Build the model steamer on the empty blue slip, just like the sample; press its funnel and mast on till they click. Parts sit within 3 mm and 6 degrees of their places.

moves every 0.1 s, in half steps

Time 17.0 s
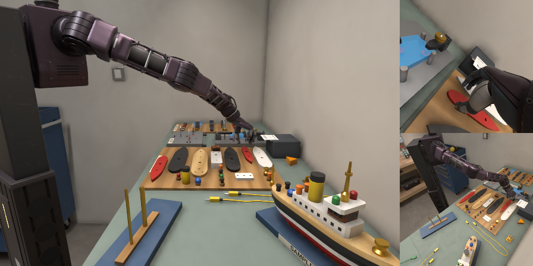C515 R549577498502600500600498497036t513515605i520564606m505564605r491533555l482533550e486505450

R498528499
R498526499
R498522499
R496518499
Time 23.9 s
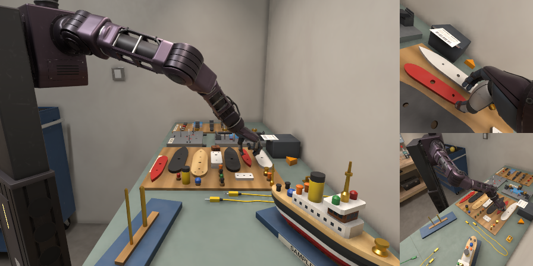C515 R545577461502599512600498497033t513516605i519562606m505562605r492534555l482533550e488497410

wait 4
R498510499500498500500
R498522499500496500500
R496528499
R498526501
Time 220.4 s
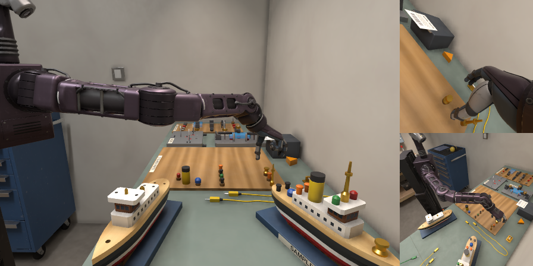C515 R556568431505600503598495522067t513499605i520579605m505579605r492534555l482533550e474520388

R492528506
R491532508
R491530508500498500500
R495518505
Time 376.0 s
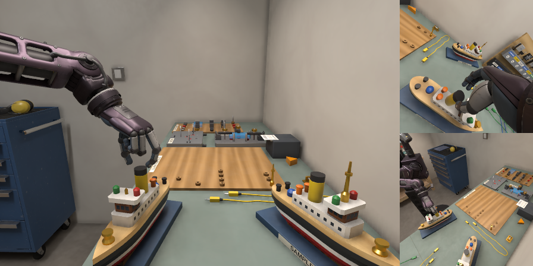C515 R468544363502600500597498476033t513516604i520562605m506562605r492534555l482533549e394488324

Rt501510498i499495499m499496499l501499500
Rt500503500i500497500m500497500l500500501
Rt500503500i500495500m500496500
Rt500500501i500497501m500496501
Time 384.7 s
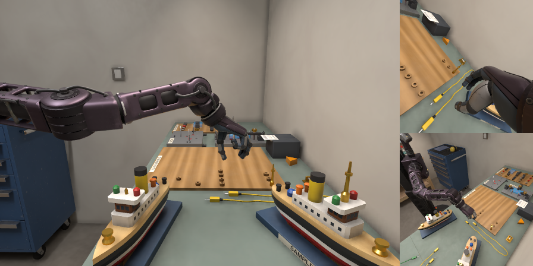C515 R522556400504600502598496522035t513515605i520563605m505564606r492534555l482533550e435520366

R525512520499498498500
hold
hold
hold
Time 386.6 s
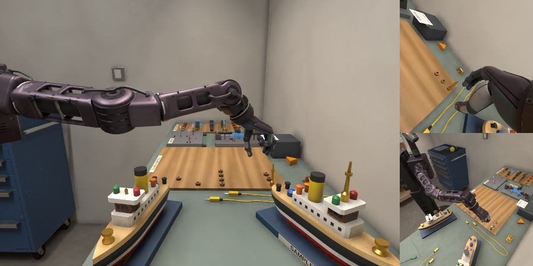C515 R544557410505600501597495522035t513515605i520563605m505564606r492534555l482533550e456521382

B536481501
B524488501
B510495500
hold
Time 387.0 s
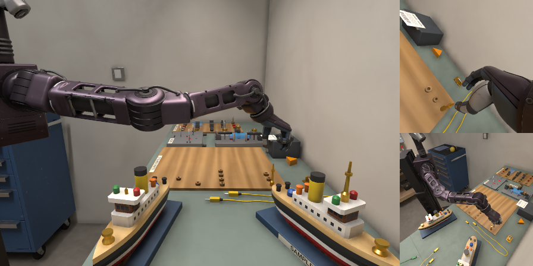C515 R556558417505600501597495523035t513515605i520563605m505564606r492534555l482533550e467521387

hold
hold
hold
hold
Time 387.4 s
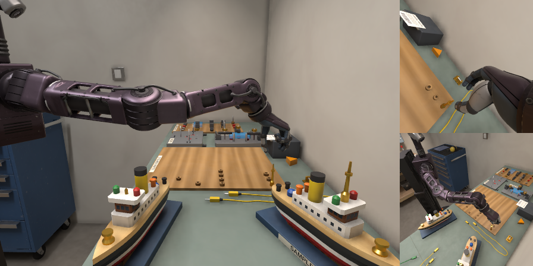C515 R555557416505600501597495522035t513515605i520563605m505564606r492534555l482533550e467521387

hold
hold
R495514496
R495530494
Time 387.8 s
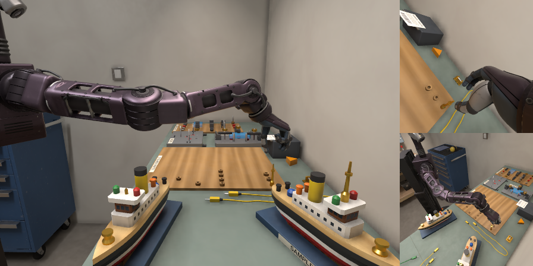C515 R555558416505600501597495522035t513515605i520563605m505564606r492534555l482533550e467521387

R495536494
R495530494
R495518496
hold
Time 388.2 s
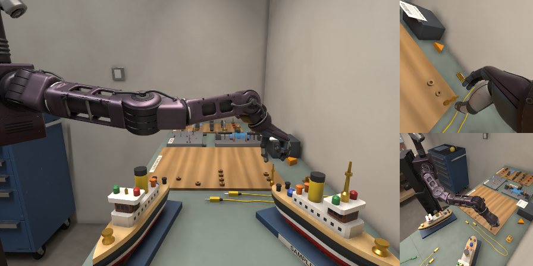C515 R554564415505600501597495522035t513515605i520563605m505564606r492534555l482533550e466524386

hold
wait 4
R496510501t500505500i500496501m500494500
R496522501
R496528501t500505500i500495500m500494500
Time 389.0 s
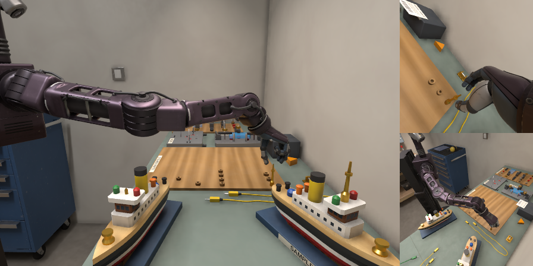C515 R554567415505600501597495522029t513518605i520561606m505559606r492534555l482533550e466525385

R498526501t500503499i500498499m500498499
R498526501t500504499i500497499m500498499r500500499l500500499
R498524501t500502500r500499500l500499500
R496524501t500502500i500498500m500498500r500500499l500500499
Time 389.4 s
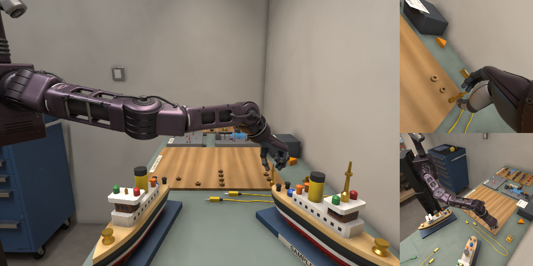C515 R554572415505600501597495522022t513522604i520557605m505556605r492534555l482533549e466527386

R496524499r500500498l500500499
R496524499t500499500i500501500m500501500r500500501l500500501
R498524499i500501500
R498524501
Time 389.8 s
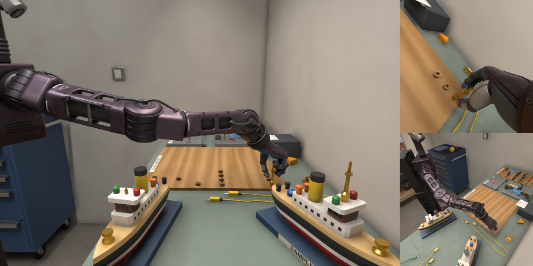C515 R554577415505600501597495522022t513522604i520557605m505556605r492534555l482533550e466529387

R496524501
R496522501
R496520501
R498512501
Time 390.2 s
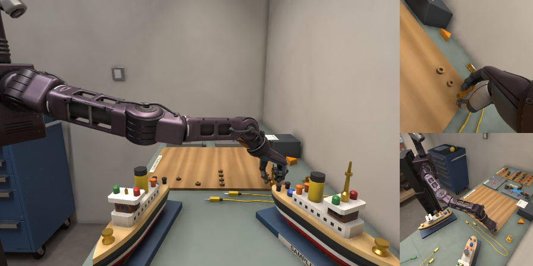C515 R554582415505600501597495522022t513522604i520557605m505557605r492534556l482533550e465531389

R498504501
hold
hold
Rt500504500i500497500m500496500
hold
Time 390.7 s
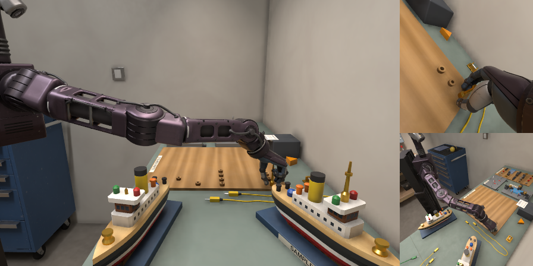C515 R554583415505600501597495522021t513522604i520556605m505556605r492534556l482533550e466531390

Rt500504500i500496500m500496500
Rt500504500i500496500m500496500
Rm500496500
Rt500503500i500496500m500496500
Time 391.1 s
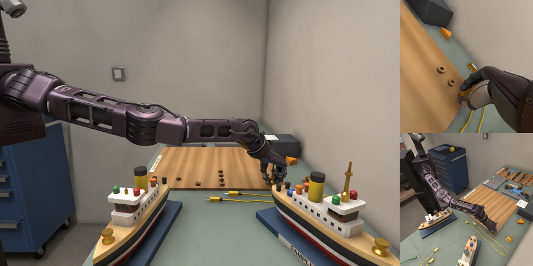C515 R554583415505600501597495522011t513527604i520552605m505551605r492534556l482533550e466531390

Rt500503500i500496500m500496500
Rt499504500i500496500m500496500
Rt499499500i500496500m500495500
Rt500504498i500499499m500499499r500500499
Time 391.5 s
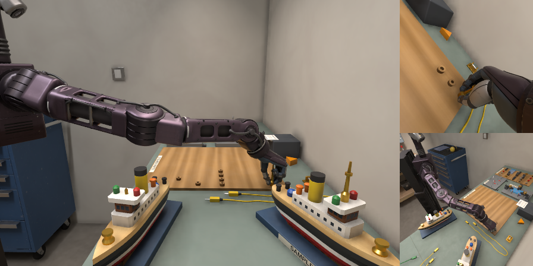C515 R554583415505600501597495522007t513528605i520548605m505547606r492534556l482533550e466531390

Rt501509497i499498499m500498498r500500498l500500498
Rt501510497r500500497l501500498
R496494501i499497499m500496498
R496480501t501507498i499496498r500500498l501500498
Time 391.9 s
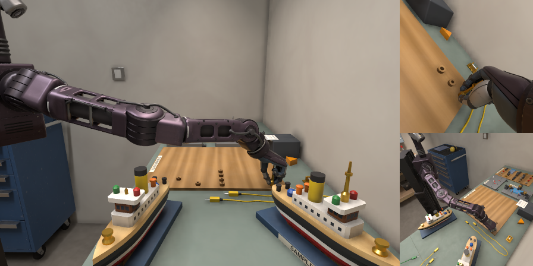C515 R554583415505600501597495522006t513530604i520549605m506548605r492534553l483533548e466531389

R496466501r500500498
R496460501r500500498l500500498
R496458499
R492448498500496500500t500507498i500496499r500500498l500500498
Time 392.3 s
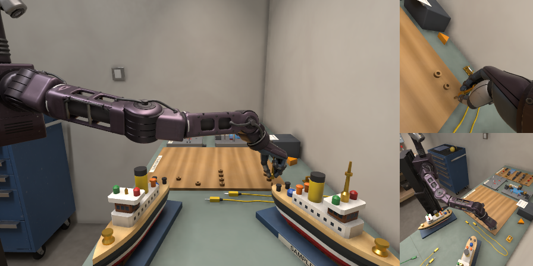C515 R554576415505600501597495522005t514530604i519549605m506547605r492533551l483533546e466528387

R485436494500490500500
R474438484500480500500
R463448478500472500500r500501498l500501498
R457460477500468500500
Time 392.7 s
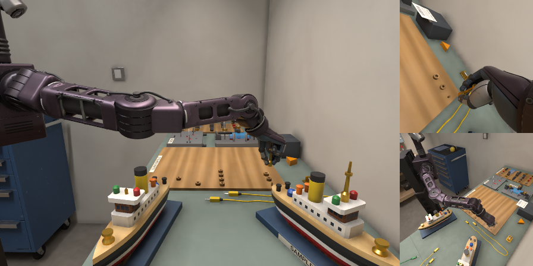C515 R550565412505600502594495534005t513530604i520549605m506547605r492534549l482533545e464523378

R457466477500468500500
R459468477500468500500
R459468477502466501500r499501499l500501499
R459468477502466501500
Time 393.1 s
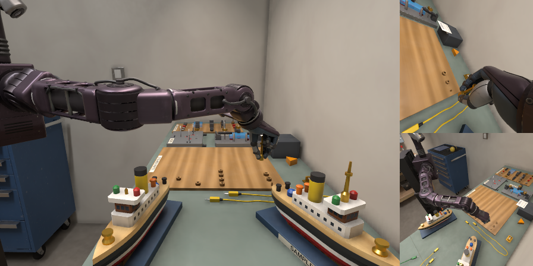C515 R542559407505600503584495554005t513530604i520549605m506547605r492534548l482534543e460516367

R459468477502468501500
R459468477500468500500
R459468477500468500500
R461468478499468502500
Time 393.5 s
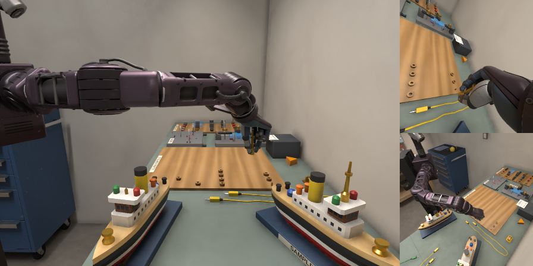C515 R534552403504600504570494572005t513530604i520549605m506547605r491535547l482535543e455507360

R461470478499468502500
R461470478500468500500
R459468477500466500500
R459468477500466500500
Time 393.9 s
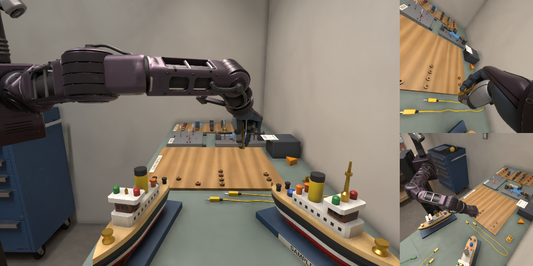C515 R526546398503600505552495585005t513530604i520549605m506547605r491535547l482535543e451502356

R459470477499468502500
R461470478499470502500
R462472480499470502500
R469476485500476500500
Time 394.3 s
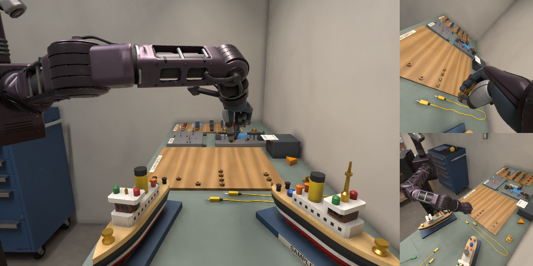C515 R519540393502600505532495595005t513530604i520549605m506547605r491535547l482535543e449499353

R478484489500482500500
R487492496
R494496500
hold
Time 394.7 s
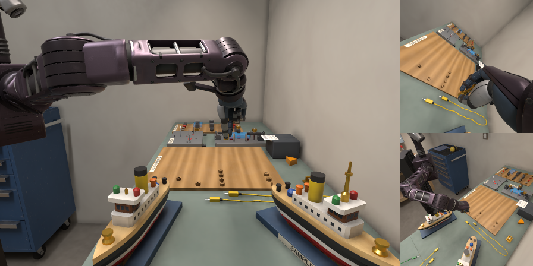C515 R516538392501600505524495597005t513530604i520549605m506547605r491535547l482535543e448498352

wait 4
R499500502
hold
R499500504
hold
hold
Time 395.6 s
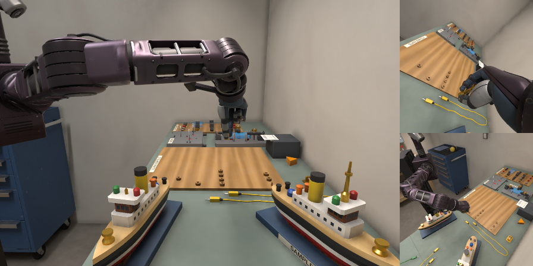C515 R516538392501600505525495597005t513530604i520549605m506547605r491535547l482535543e448499352

hold
B497501500
B489503500
B477505500
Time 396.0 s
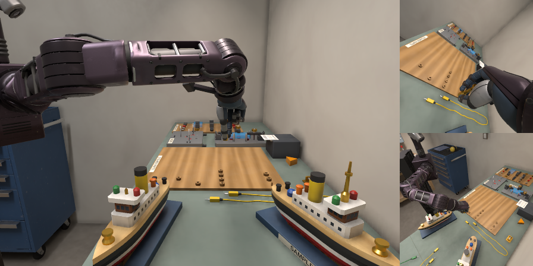C515 R514539391501600505525495597005t513530604i520549605m506547605r491535547l482535543e446499351

B464508500
B455510499
B448512499
B442513499
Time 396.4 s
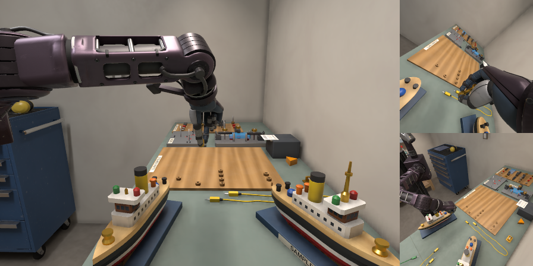C515 R498539376501600505525495597005t513530604i520549605m506547605r491535547l482535543e432498338

B438514499
B438514499
B440513499
B446512499
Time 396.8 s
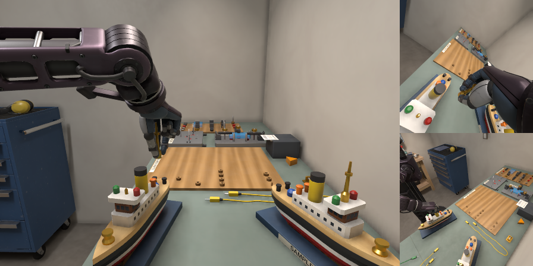C515 R476538357501600505525494597005t513530604i520549605m506547605r491535547l482535543e411499321

B452511500
B462509500
B472506500
B484504499
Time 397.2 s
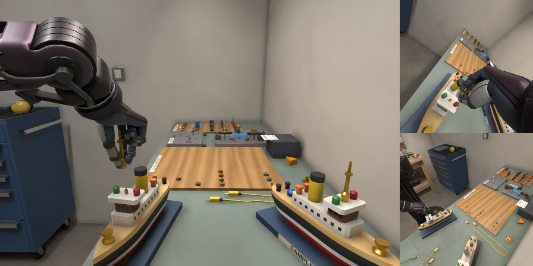C515 R464538347501600505525494597005t513530604i520549605m506547605r491535547l482535543e397499309

hold
hold
hold
hold
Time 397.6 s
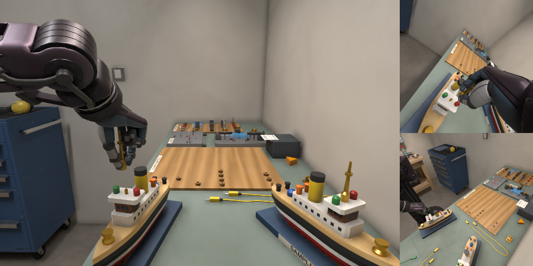C515 R465539348501600505525495597005t513530604i520549605m506547605r491535547l482535543e396499308

hold
hold
hold
hold
R500516506
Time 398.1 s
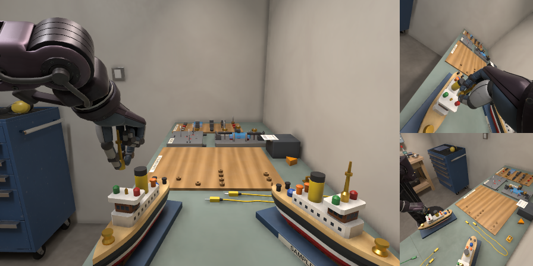C515 R464538347501600505525495597005t513530604i520549605m506547605r491535547l482535543e396499308

R500532508
R502538509500498500500
R502534509
R500520506
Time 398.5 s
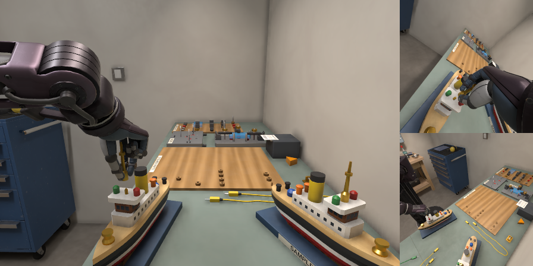C515 R465545349501600505524495597005t513530604i520549605m506547605r491535547l482535543e397501309

hold
R498500501498500499500
hold
hold
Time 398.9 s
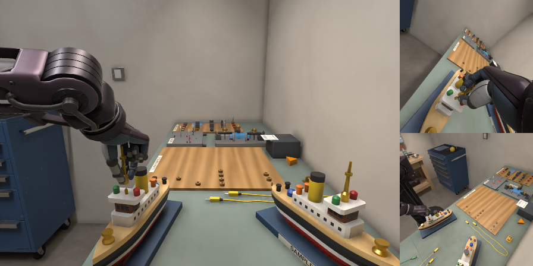C515 R465546349501600505524495597005t513530604i520549605m506547605r491535547l482535543e397501309

hold
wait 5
R498502499502500501500
R498506499504500499500
R498508499506500500500
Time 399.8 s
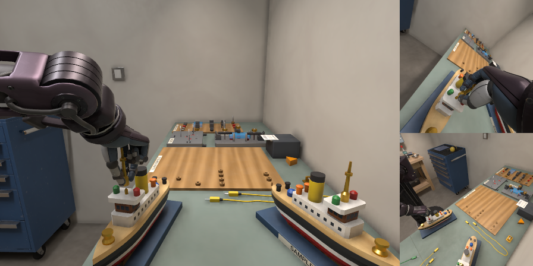C515 R465547348501600507524493597005t513530604i520549605m506547605r491535547l482535543e397501309

R498506499506500500500
R500506500
R499506502
R497506503
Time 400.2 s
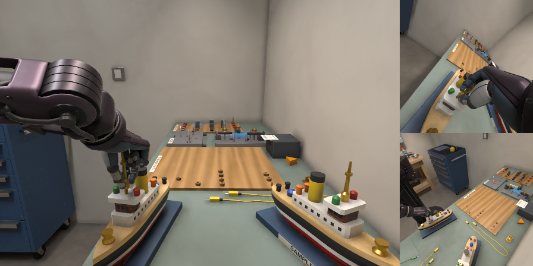C515 R465549348501600509524491597005t513530604i520549605m506547605r491535547l482535543e397502308

R494504505
R496502501
R497502497
R501502498
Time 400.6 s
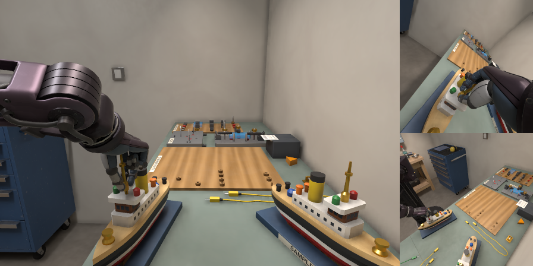C515 R465549348501600509524491597005t513530604i520549605m506547605r491535547l482535543e396501308

R503500503
R501500504
R497500503
hold
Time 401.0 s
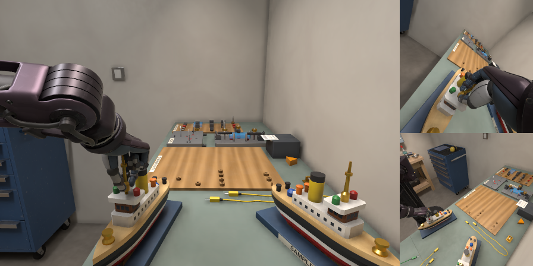C515 R465550348501600509524491597005t513530604i520549605m506547605r491535547l482535543e397502308

hold
hold
R498504501
R498508501
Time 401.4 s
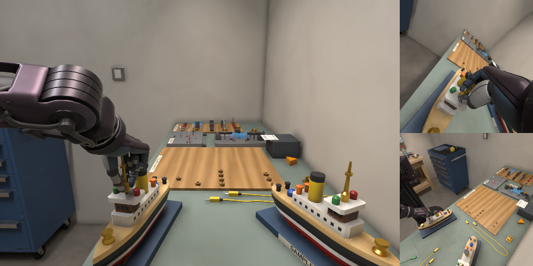C515 R465550348501600509524491597005t513530604i520549605m506547605r491535547l482535543e397502308

hold
hold
hold
Rt501505499i499497500m499497499r500501500
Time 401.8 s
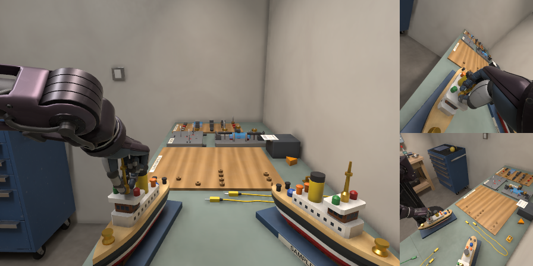C515 R465551348501600509524491597005t513530604i520549605m506547605r491535547l482535543e397502308

Rt500502500i500499500m500499500
Rt500499500i500501500m500501500r500499500
Rt500497500i500503500m501503500r500499500
Rt500495500i500505500m500505500
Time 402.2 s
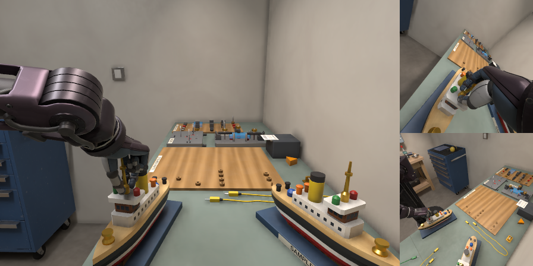C515 R465551348501600509524491597010t514528604i520551605m506549605r492535547l482535543e397502308

Rt499483500i501518500m500520500r500500503l500499501
Rt499481500i500519500m500521500r500499503l500499504
Rr500499506
hold
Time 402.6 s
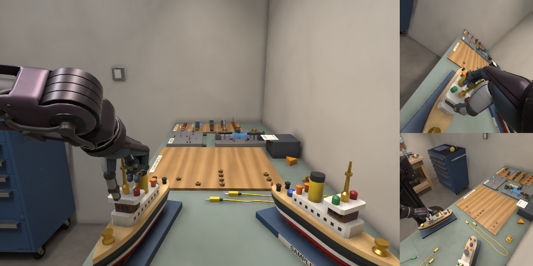C515 R465551348501600509524491597047t513510604i520569605m506570605r492534552l482534546e397502308

Rm499501500l501499504
Rr500500502
hold
Rr500500501
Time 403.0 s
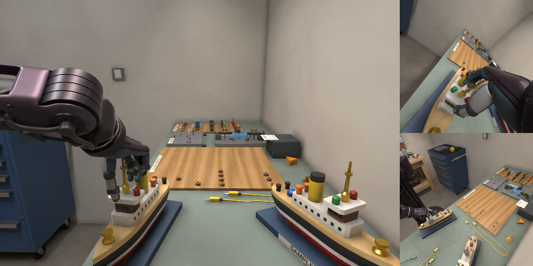C515 R465551348501600509524491597050t513508604i520570605m505570605r492533555l482532549e397502308

Rr500500501
hold
hold
R496498501502500499500
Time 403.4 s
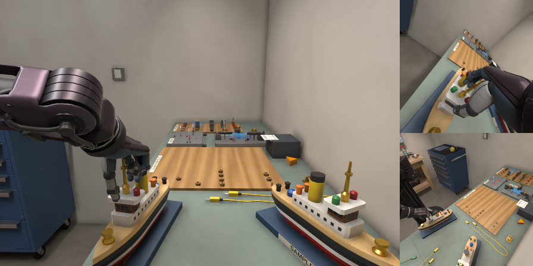C515 R465551348501600509524491597050t513508604i520570605m505570605r492533555l482532550e397502308

hold
R494496500503500497500
R496496501503500497500
R496498501
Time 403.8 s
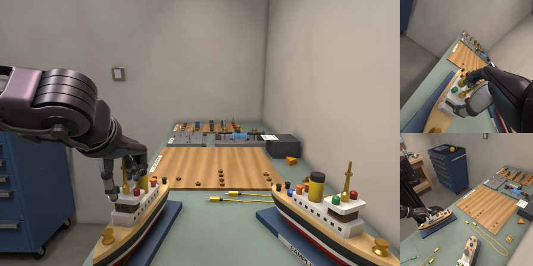C515 R464550348503599511524488596050t513508604i520570605m505570605r492533555l482532550e396501307

hold
hold
R499506502
R498516501
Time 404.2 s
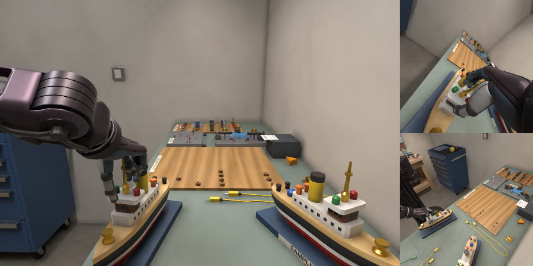C515 R464551348503599511524488596050t513508604i520570605m505570605r492533555l482532550e395501307

R498520501
R498522501
R499524502
R499530502
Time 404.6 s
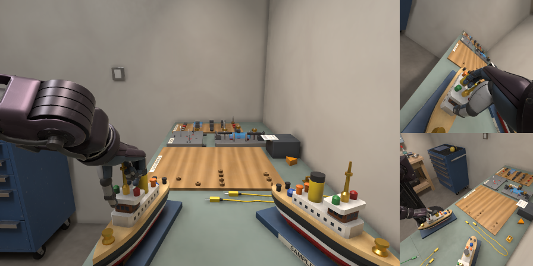C515 R464553348504599512525487596050t513508604i520570605m505570605r492533555l482532550e396502307

R501530502
hold
hold
R503522503495498503500t500512500i500488500m500488500
